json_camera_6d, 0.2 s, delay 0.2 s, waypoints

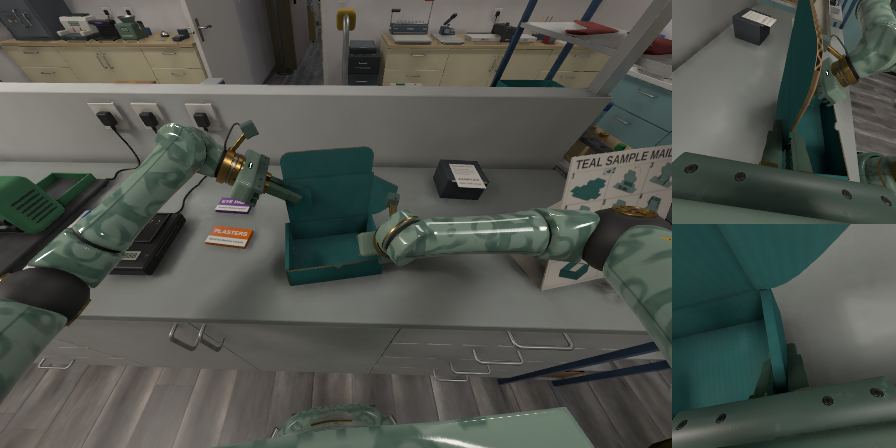R 96 52 572, -8 14 99, 99 -12 10, 9. L -89 -62 491, 82 33 47, 8 75 -66, 6. Base. Head -5 49. Camera 484, 0 -66 -75
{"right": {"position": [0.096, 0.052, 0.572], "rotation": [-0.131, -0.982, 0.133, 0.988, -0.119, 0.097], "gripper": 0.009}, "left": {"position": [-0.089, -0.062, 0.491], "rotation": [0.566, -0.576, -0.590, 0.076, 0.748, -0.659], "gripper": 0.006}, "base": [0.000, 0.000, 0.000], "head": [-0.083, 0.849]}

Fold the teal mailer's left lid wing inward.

{"right": {"position": [0.103, 0.000, 0.514], "rotation": [-0.203, -0.905, 0.374, 0.976, -0.154, 0.157], "gripper": 0.044}, "left": {"position": [-0.089, -0.063, 0.492], "rotation": [0.572, -0.572, -0.588, 0.084, 0.753, -0.652], "gripper": 0.000}, "base": [0.000, 0.000, 0.000], "head": [-0.081, 0.849]}
